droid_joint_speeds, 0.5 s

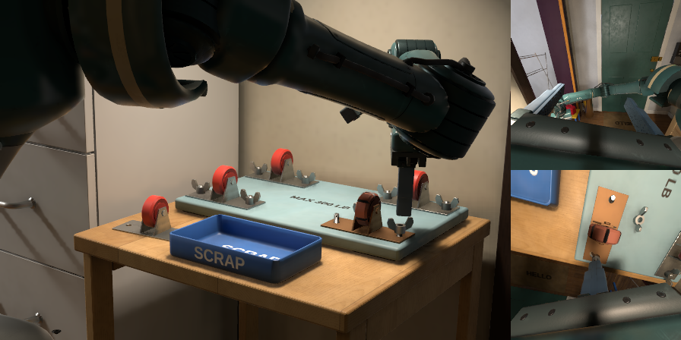R joints 56 47 -49 69 -116 95 -83, 539 -395 71, 0 1 -100, 99 10 0, 0. L joints 64 9 -30 97 -71 70 -45, 400 -85 470, -26 -96 -7, -93 27 -26, 110. Torso joints 451. Base. Camera -588 -463 398, 94 24 -24, 25 -97 1

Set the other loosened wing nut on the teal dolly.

[-0.03, -0.01, -0.09, -0.05, 0.02, -0.13, -0.60, 0.78, 0.00, 0.00, 0.00, 0.00, 0.00, 0.00, 0.00, 0.00, 0.000, 0.000, 0.000, 0.000]
